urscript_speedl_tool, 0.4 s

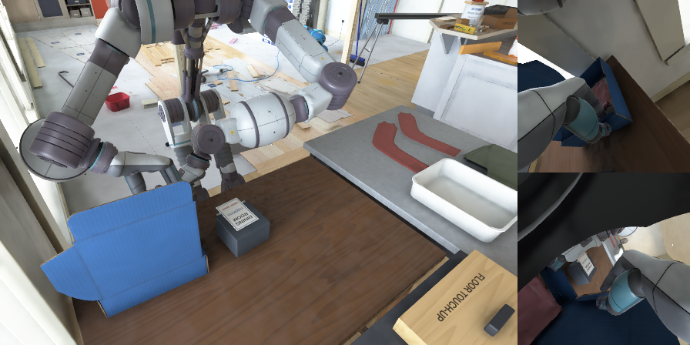R -191 505 512, 40 87 -30, 70 -8 71, 2, tips 21 41 154, 24 74 155, 8 54 93. L -201 672 633, 14 97 -19, 79 0 61, 0, tips 21 -42 153, 25 -67 155, 9 -56 79. Base. Camera 736, 2 61 79, 100 -3 0

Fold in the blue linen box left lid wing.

speedl(in_tool([0.008, 0.045, 0.000, 0.07, 0.05, 0.12]), a=5) # right
rq_move(253) # right
set_thumb([0.000, 0.000, 0.000]) # right
set_index([0.000, 0.000, 0.000]) # right
set_middle([0.000, 0.000, 0.000]) # right
speedl(in_tool([0.000, 0.000, 0.000, 0.00, 0.00, 0.00]), a=5) # left
rq_move(255) # left
set_thumb([0.000, 0.000, 0.000]) # left
set_index([0.000, 0.000, 0.000]) # left
set_middle([0.000, 0.000, 0.000]) # left
set_base([0.000, 0.000, 0.000])
